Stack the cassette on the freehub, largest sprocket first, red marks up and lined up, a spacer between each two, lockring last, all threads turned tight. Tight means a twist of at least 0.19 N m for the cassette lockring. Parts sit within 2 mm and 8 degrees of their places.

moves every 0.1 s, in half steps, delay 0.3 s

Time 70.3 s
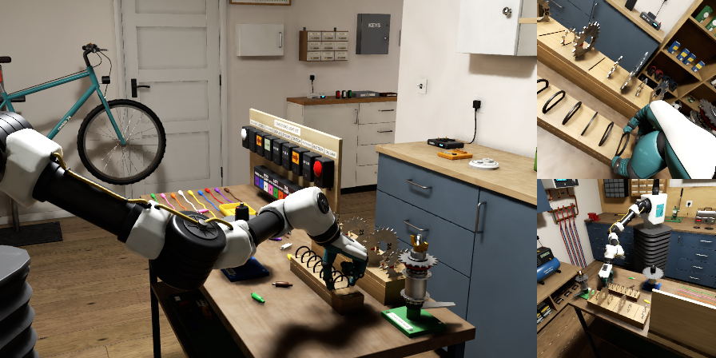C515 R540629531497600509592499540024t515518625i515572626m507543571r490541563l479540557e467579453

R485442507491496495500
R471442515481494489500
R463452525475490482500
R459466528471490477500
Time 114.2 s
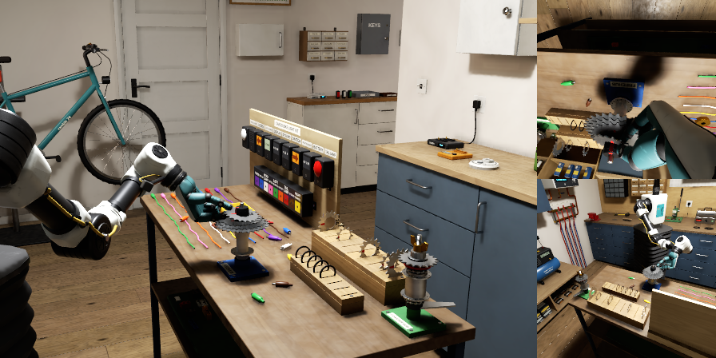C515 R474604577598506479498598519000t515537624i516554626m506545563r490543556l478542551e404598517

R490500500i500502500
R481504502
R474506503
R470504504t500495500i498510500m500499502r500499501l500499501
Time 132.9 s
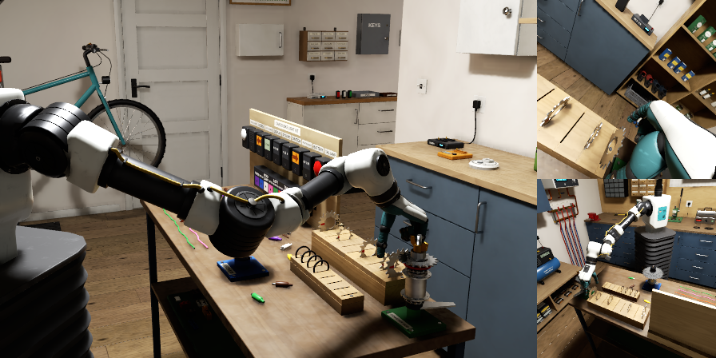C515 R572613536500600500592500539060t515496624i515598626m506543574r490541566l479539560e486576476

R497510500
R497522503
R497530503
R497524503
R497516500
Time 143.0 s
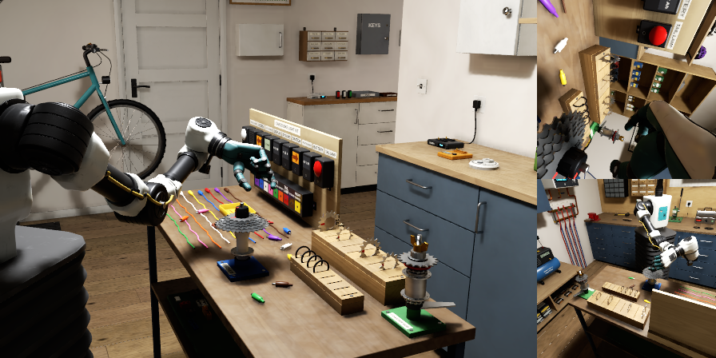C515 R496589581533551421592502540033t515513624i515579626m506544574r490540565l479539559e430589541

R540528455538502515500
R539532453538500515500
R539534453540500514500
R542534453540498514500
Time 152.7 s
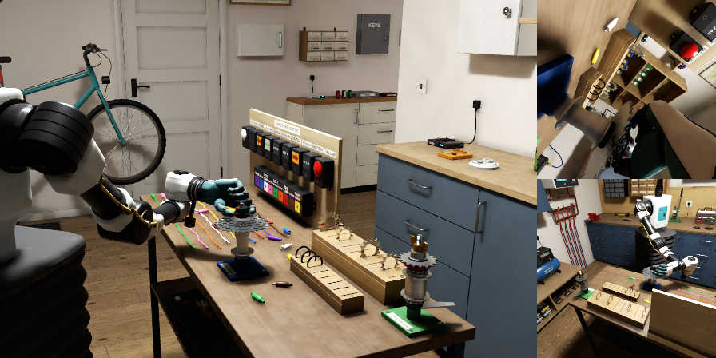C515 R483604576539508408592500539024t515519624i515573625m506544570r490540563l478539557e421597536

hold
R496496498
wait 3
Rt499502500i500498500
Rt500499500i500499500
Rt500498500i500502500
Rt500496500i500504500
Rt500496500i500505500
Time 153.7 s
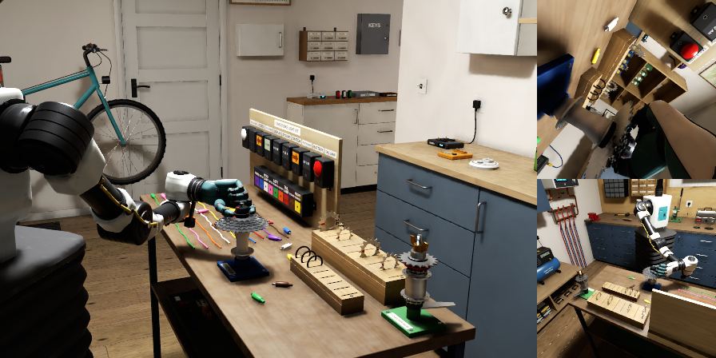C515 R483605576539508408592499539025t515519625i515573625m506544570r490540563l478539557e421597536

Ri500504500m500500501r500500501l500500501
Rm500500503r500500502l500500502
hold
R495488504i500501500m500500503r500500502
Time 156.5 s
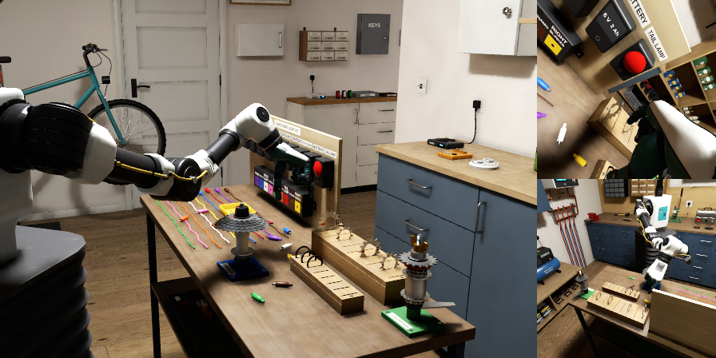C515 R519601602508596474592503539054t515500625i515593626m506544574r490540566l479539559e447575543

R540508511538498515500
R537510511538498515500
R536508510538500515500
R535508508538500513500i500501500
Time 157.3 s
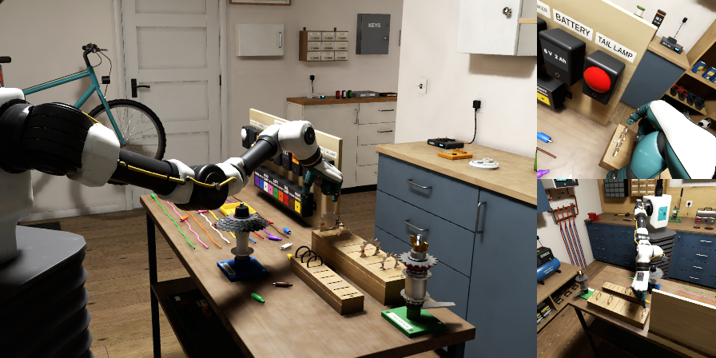C515 R535606609488596524591501541054t515500625i515594626m506544574r490540566l479539559e462576531

R515540496517502505500
R500536497
hold
R493502498500500500500
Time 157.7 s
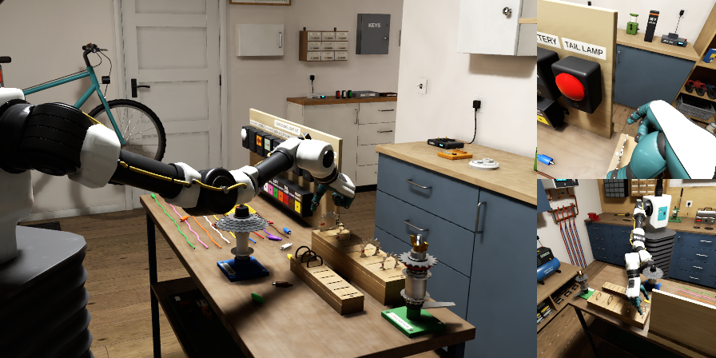C515 R541610610481588544592500540054t515500625i515594626m506544574r490540566l479539559e467577525

hold
R497496497
hold
hold
hold
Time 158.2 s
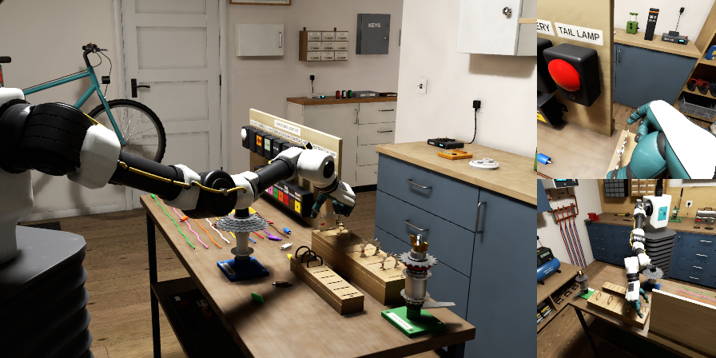C515 R541615610480586546592500539054t515500625i515594626m506544574r490540566l479539559e467578525

hold
R495494497
R495494497
hold
hold
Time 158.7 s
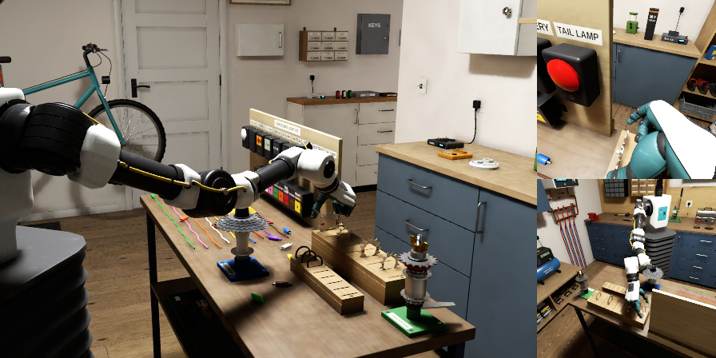C515 R542615610480587546592500539054t515500625i515594626m506544574r490540566l479539559e467578525

R497508497
R499520496
R497528497
R497524497
R496514498
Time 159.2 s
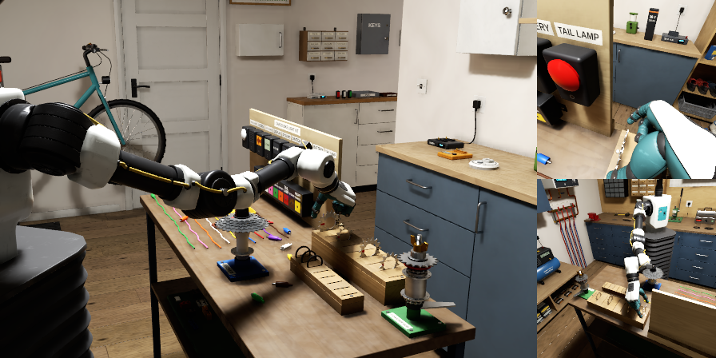C515 R542616610480587546592500539054t515500625i515594626m506544574r490540566l479539559e467578525

hold
hold
hold
Rt500511500i500489500
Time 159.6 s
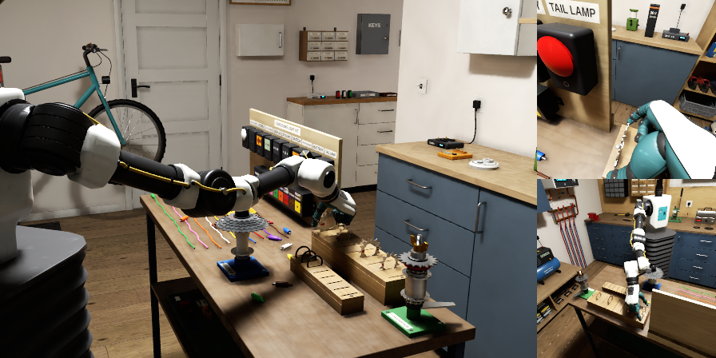C515 R542621610480587546592500539054t515500625i515594626m506544574r490540566l479539559e466578525

Rt500503500i500497500m500500499r500500499
Rt500502500i500498500m500499500r499500500
Ri500497500
Rt500499500i500497500m500500501r500500501
Rt500499500i500497500
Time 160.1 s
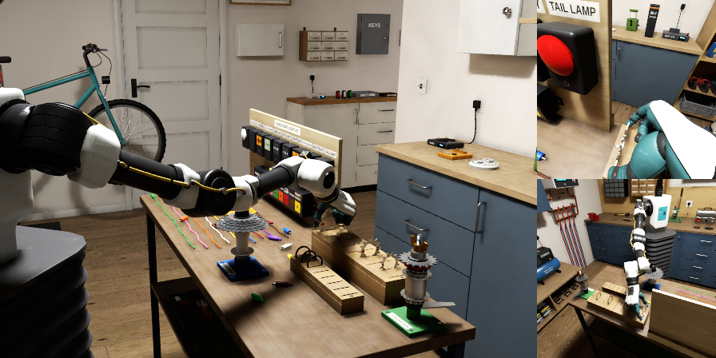C515 R542621610480587546592500539045t515506625i515588626m506544574r490540566l479539559e466578526

Rt500501500i501500500m500501500
Rt500503500i500498500m500500498r500500498l500500499
Ri500498500m500500497r500500497l500500498
Rm500500497l500500497
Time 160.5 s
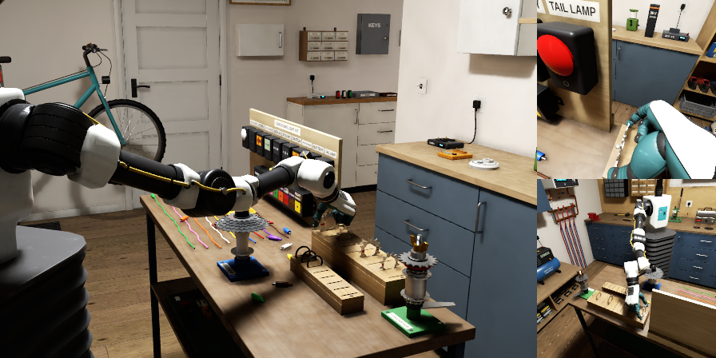C515 R542621610480587546592500539046t515504625i515587626m506543575r490540566l479539559e466578526

Rt500502500i500497500m500500497r500501498
hold
Rr500501499
Rt500503500
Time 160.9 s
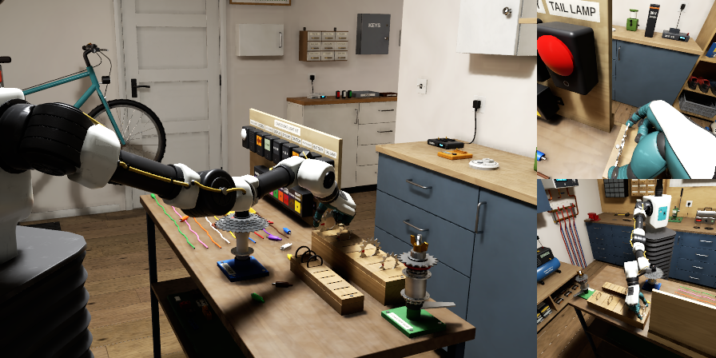C515 R542621610480587546592500539045t515505625i515586626m506544571r490540563l479539557e466578526

hold
R495492497
R495482497
R497470497
R497456497
R495448497499500498500
R485440494489498496500
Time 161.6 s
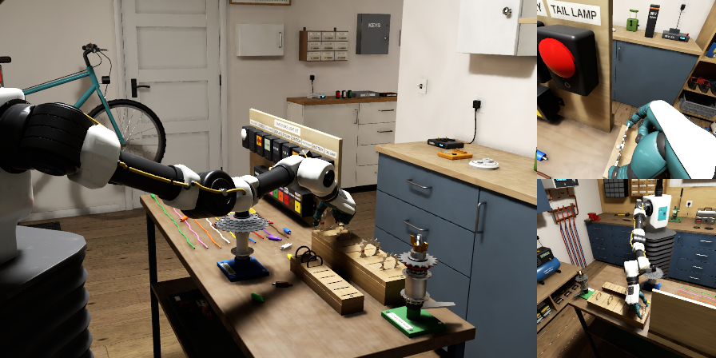C515 R542620610480586546592500539044t515506625i515586626m506544570r490541562l479539556e466578525

R474438493478498492500
R463446489470498488500
R456462484465498485500
R454472481463498483500
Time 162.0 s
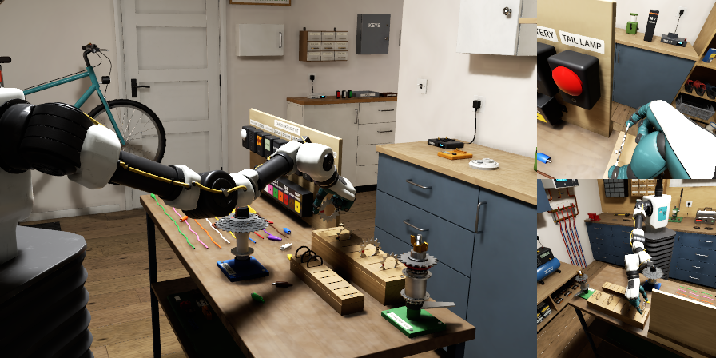C515 R541610609482589542592500540044t515506625i515586626m506544570r490541562l479539556e467578525

R452478479463498483500
R448478477462500485500
R444478476462500485500
R440474474461500483500
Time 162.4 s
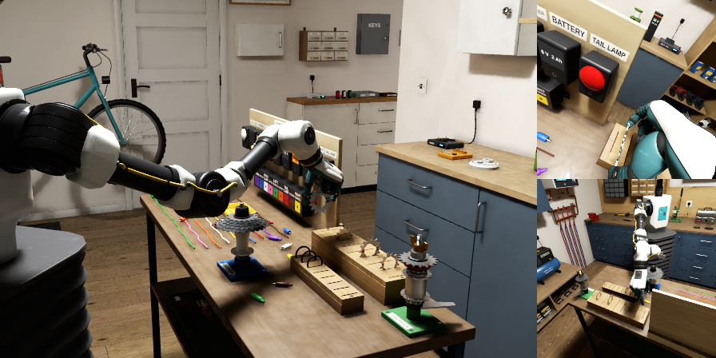C515 R534604606490597523591500540044t515506625i515586626m506544570r490541562l479539556e463579528

R437476473461500483500
R435474473462500485500
R433474474460498486500
R433474474460498486500
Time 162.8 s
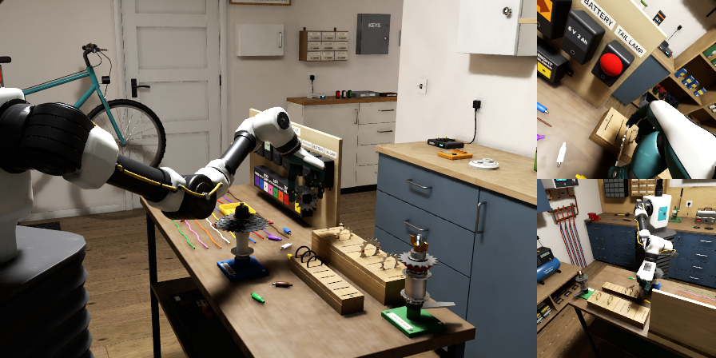C515 R523600600502600495592500540044t515506625i515586626m506544570r490541562l479539556e455582533

R433472474460498486500
R433474472462500485500
R436474469462500485500
R439476469461502483500
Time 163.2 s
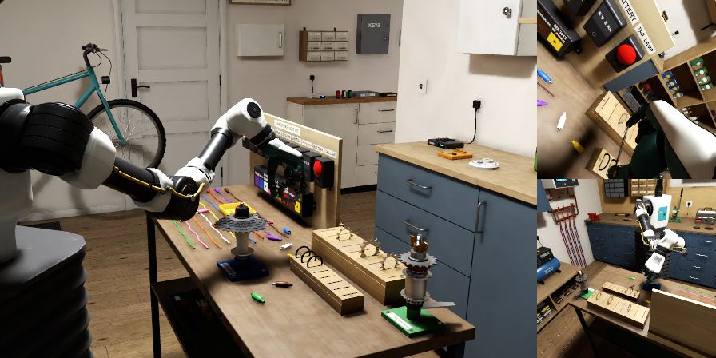C515 R511595594512594469591501540044t515506625i515586626m506544570r490541562l479539556e446584538

R441478468461502483500
R442484467462502482500
R441490465463504483500
R441496465463504483500
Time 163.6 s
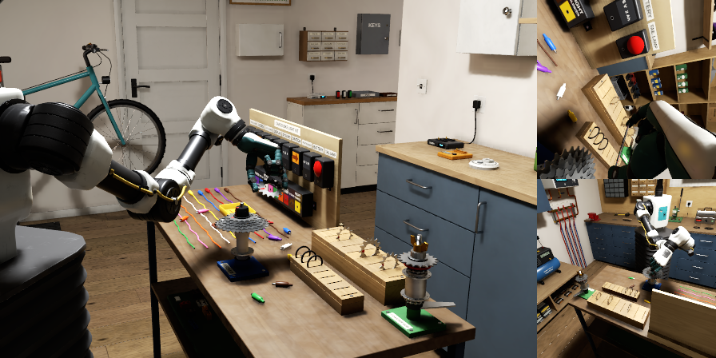C515 R501591588521583449592501540044t515506625i515586626m506544570r490541562l479539556e436586541

R442504467463504483500
R450522473470502485500
R464538480477502490500
R481546489486502496500
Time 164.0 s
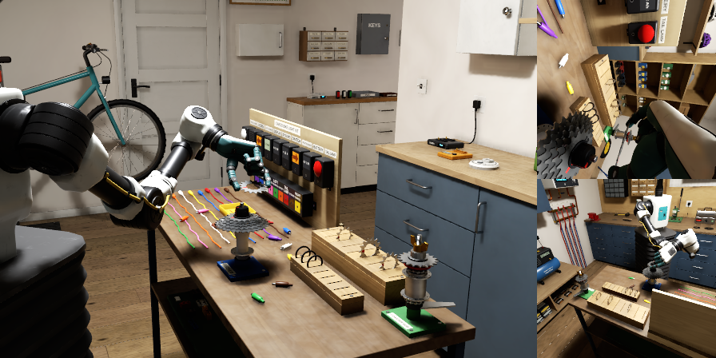C515 R488589580529562427593500537044t515506625i515586626m506544570r490541562l479539556e427590541

R493542495
R499526498
hold
R496498498
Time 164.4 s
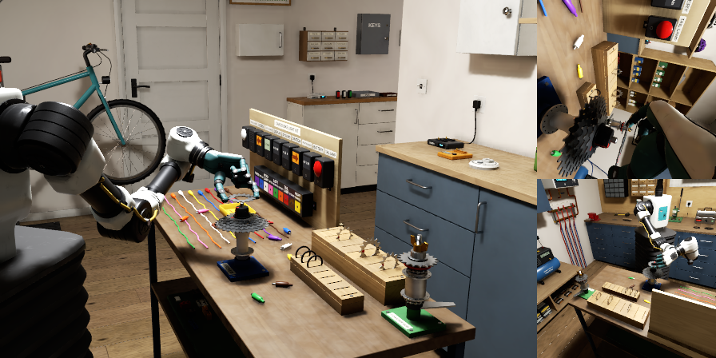C515 R483595576532550419593500536044t515506625i515586626m506544570r490541562l479539556e421596537

hold
hold
hold
hold
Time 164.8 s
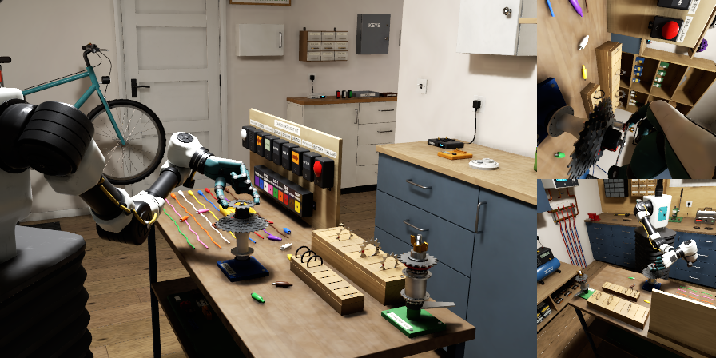C515 R483598576531550419593500536044t515506625i515586626m506544570r490541562l479539556e421597536

R500498500
hold
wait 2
R499498498499500498500
R499500498497502497500
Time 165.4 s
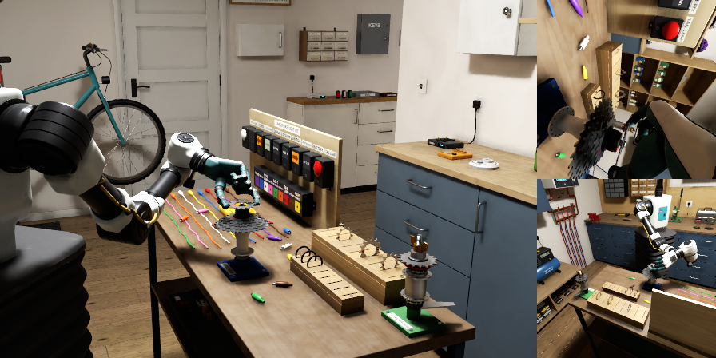C515 R483599576531550419593500536044t515506625i515586626m506544570r490541562l479539556e421597536

R499504498
R499506498
R499510498499500498500
R497512497
hold
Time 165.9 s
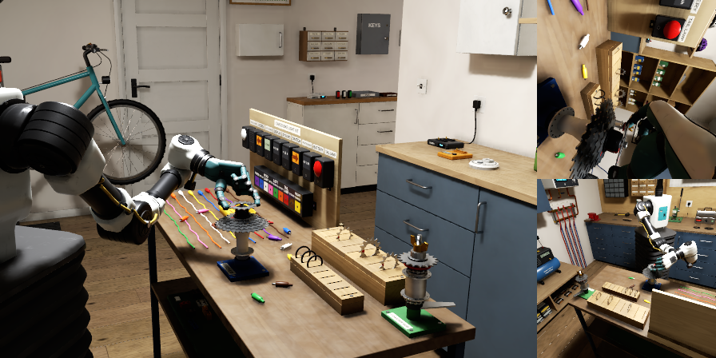C515 R483600576531549418594499535044t515506625i515586626m506544570r490541562l479539556e421597536

R497500497
R499496498
R498496501
R496496501
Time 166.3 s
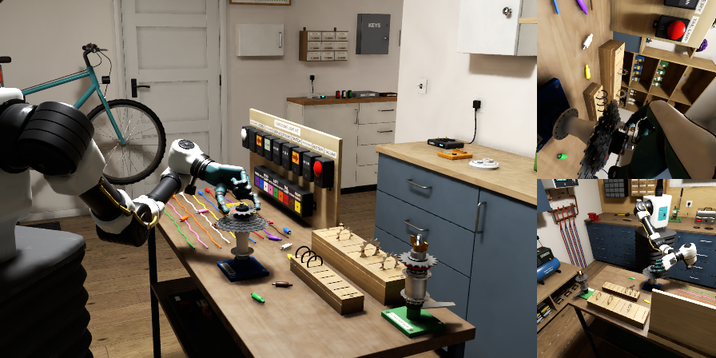C515 R483602576532548418594499535044t515506624i515586625m506544570r490541562l479539556e421597536

R494498499
R496506498
R499512498
R499510498
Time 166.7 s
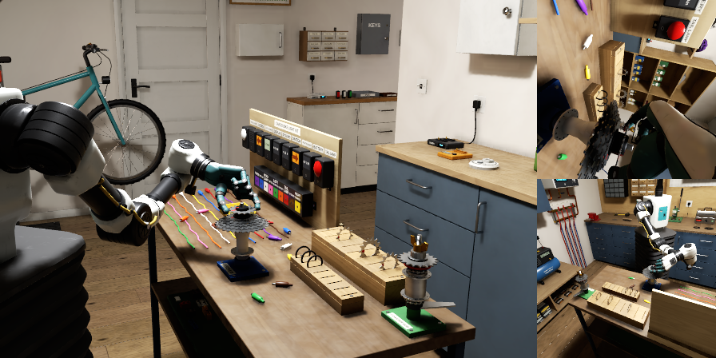C515 R483602576532548418594499535044t515505624i515586626m506544570r490541562l479539556e421597536

hold
hold
hold
Rt499502500i500498500
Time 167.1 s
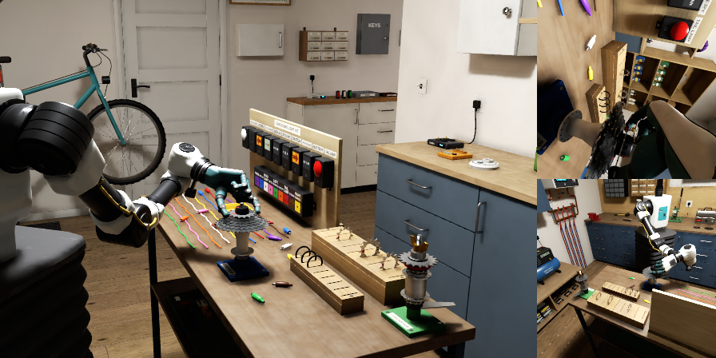C515 R483604576531548418594499535044t515505624i515586626m506544570r490541562l479539556e421598535

Rt500499500i500499500
Rt500498500i500502500
Rt500496500i500505500
Rt500496500
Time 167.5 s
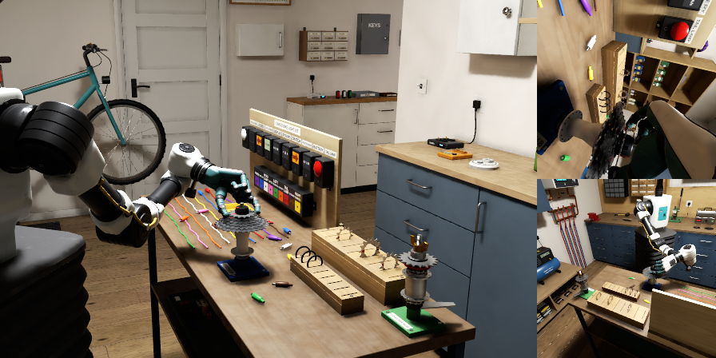C515 R483604576532548418594499535044t514505624i515586625m506544570r490541562l479539556e421598535

Rt500498500i500504500m500500502r500500501l500500501
Rm500500503r500500502l500500502
Ri500502500m500500503
R495488504t501499500i501502500m500500502r500500502l500500502
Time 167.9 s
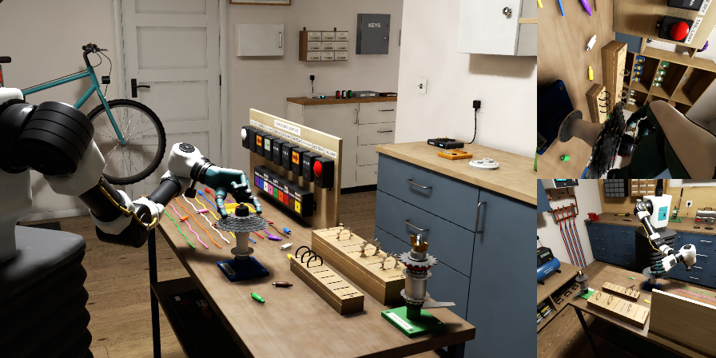C515 R483604576532548418594499535051t514501624i515590626m506544570r490541562l479539556e421598535

R492472512
R493454529504500502500t500511500i500489500m500500501r500499502
R499440547509500505500
R519440549518498509500t500510500i500490500
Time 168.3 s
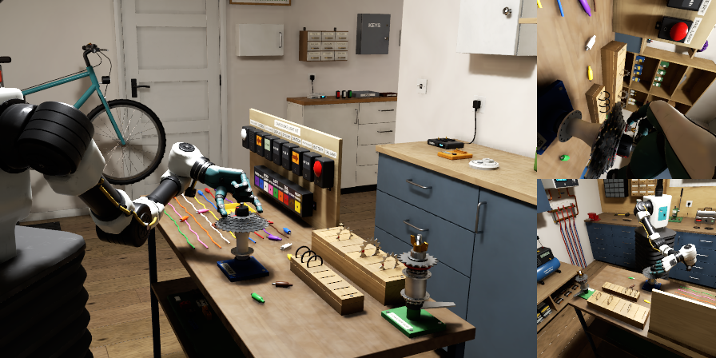C515 R483603577532548418594499535052t515501625i515593626m506543573r490541565l478539559e421598535

R542454536528498513500t500502500i500498500m500500499r500500499l501500500
R559472516535498515500t500502500i500498500m500500501r499500500
R565484501538500515500i500497500m500500499r500500499
R562494488538500515500i500496500m500500498r500500498l500500499
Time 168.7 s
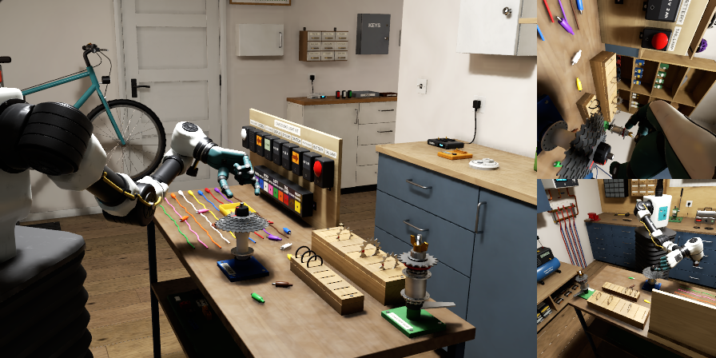C515 R485594586530556422593500536036t515512625i515581626m506543574r490540566l478539559e423589543

R561502477538500515500t500501500m500501500r500501500l500499500
R555514463537502514500i500501500m500500501r500500501l500500501
R551524449538504513500
R548532438538502513500
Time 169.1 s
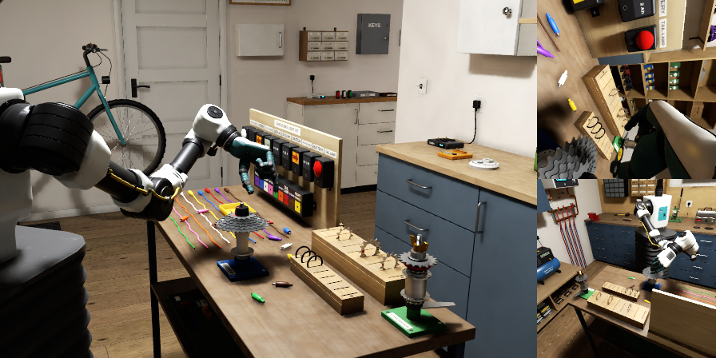C515 R498593586522576439593501536033t515513625i515578626m506544573r490540565l479539559e432586542

R548536435538500513500
R549538440538498513500
R553538445538494513500
R554536449538492513500
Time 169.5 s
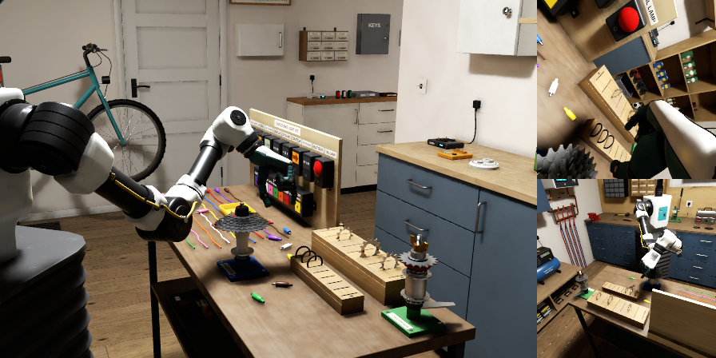C515 R508599577514591461594501535033t515513625i515580626m506544574r490540566l479539560e443594531

R555536453538494513500
R552542456537496514500
R546556455535498515500
R532560464526500513500
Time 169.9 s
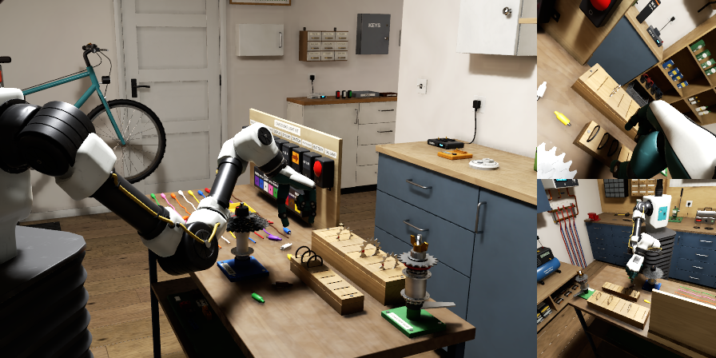C515 R519607568507599487592499539033t515513625i515580626m506544574r490540566l479539560e459601507

R514558479515500509500
R503542495
R498522501
hold
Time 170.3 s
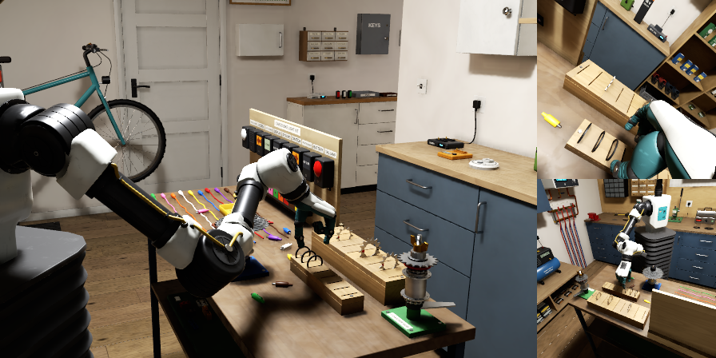C515 R527618561498600507592499540033t515513625i515580626m506544574r490540566l479539560e473596479

hold
hold
R499510498
R499522498
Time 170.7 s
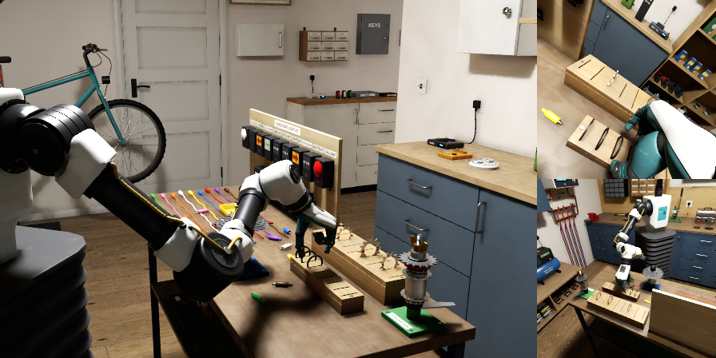C515 R527623561497600508592499540033t515513625i515580626m506544574r490540566l479539560e472597476

R497532500
R497528500
R499516498
hold
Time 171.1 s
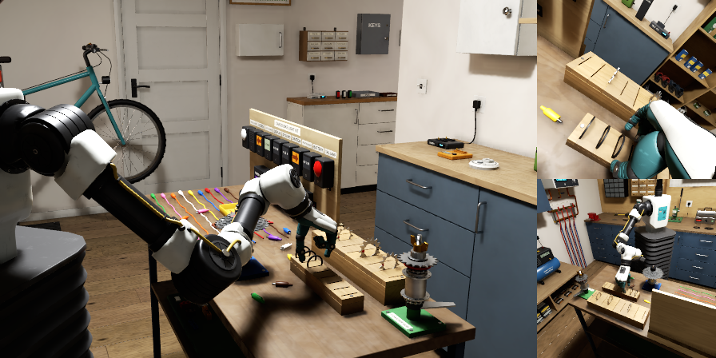C515 R527626561497600508592499540033t515513625i515580626m506544574r490540566l479539560e472598476

hold
hold
Rt500505500i500495500
hold
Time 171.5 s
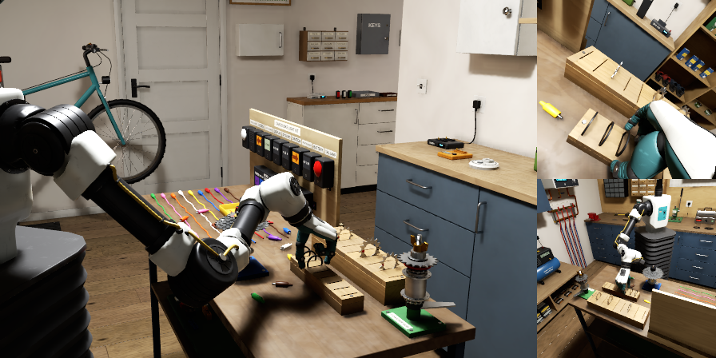C515 R528630560497600508592499540033t515513625i515580626m506544574r490540566l479539560e470599476

Rt500505500i500494500
R497496500t500504500i500495500
Rt500504500
Rt500501499
Rt500502499i500496499m500500499r500500498l500500499
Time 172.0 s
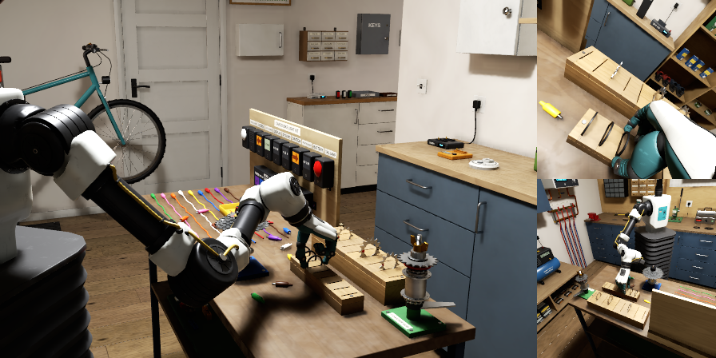C515 R528630560497600508592499540026t515518625i515575626m506544574r490540566l479539560e470599476

Rt500504499i500494499m500500498l500500498
Rm500500497r500500497l500500497
hold
hold
R497484500
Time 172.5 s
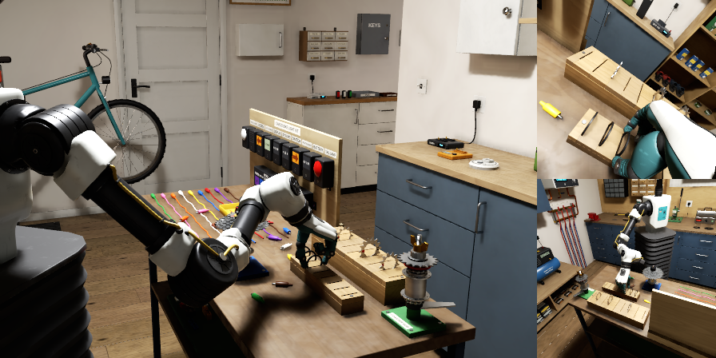C515 R528629560497600508592499540024t515519624i515573626m506544573r490540565l478539559e470599476

R497472500
R497456500
R496448501499500498500
R488438504491498495500
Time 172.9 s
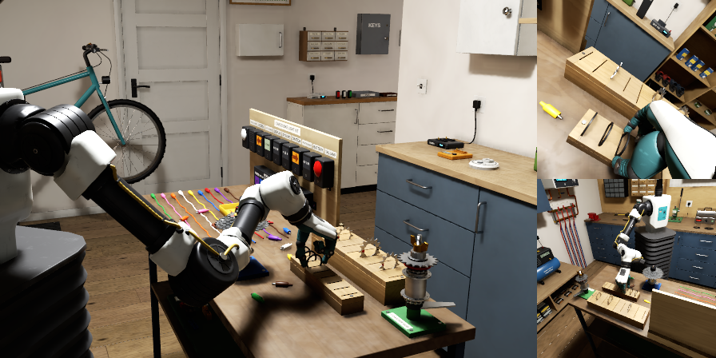C515 R527629560497600508592500540024t515519624i515572626m506543571r490540563l478539557e470599476

R478438508481496489500
R469446512470496485500
R464458513466498484500
R460466514463500483500
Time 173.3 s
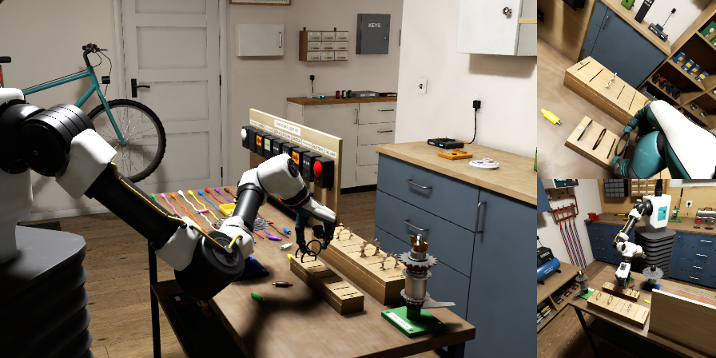C515 R526618561499600504591499541024t515519624i515572626m506543571r490540563l478539557e473596477

R459470513462502485500
R457470514460504486500
R457468517459504484500
R458468518461502483500
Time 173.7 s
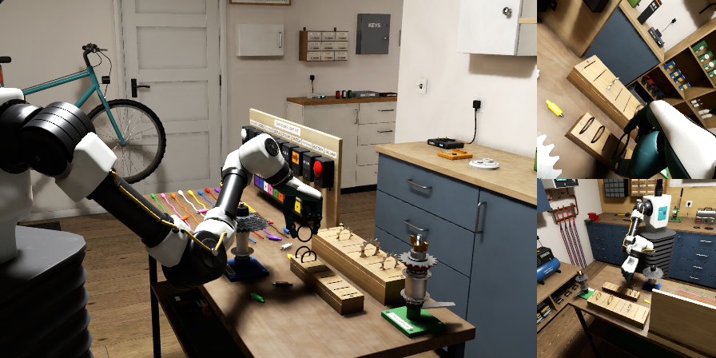C515 R520610562510598482591498542024t515519624i515572626m506543571r490540563l478539557e464602495

R458466518462500485500
R458464518462500485500
R457464520461500483500
R455466521462500482500
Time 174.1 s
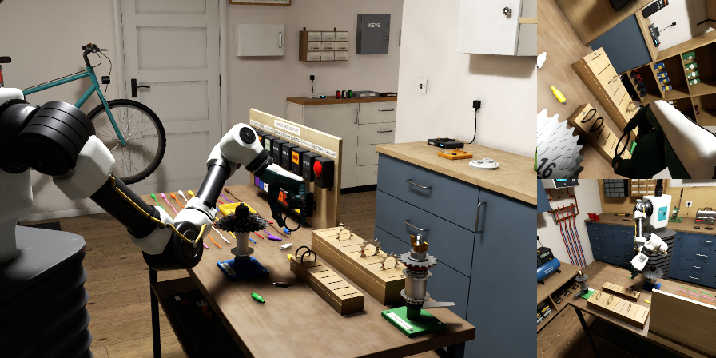C515 R513605565519588457592500540024t515519624i515572626m506543571r490540563l478539557e450603515

R454468519461500483500
R454470516462502485500
R453474515462502485500
R452478513463502486500
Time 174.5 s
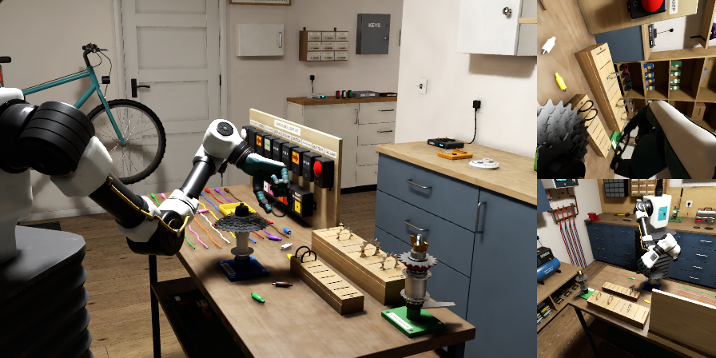C515 R505598568528571436592500540024t515519624i515572626m506543571r490540563l478539557e439600527

R450482515463502486500
R450484515462502485500
R451488516462502485500
R453494518463500483500
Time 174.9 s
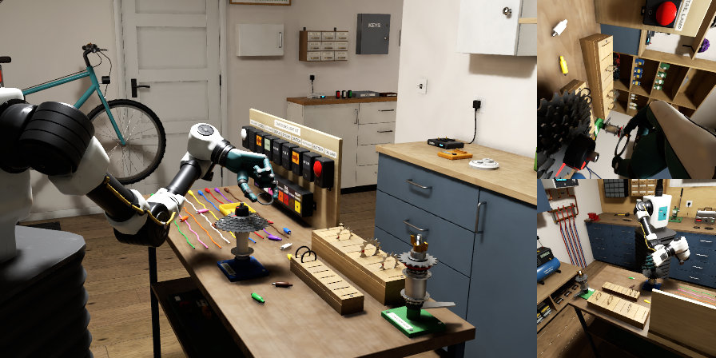C515 R496592571533549419592501539024t515519624i515572626m506543571r490540563l478539557e431597533

R454502519463498483500
R464518516470498485500
R474532513478498489500
R487542506
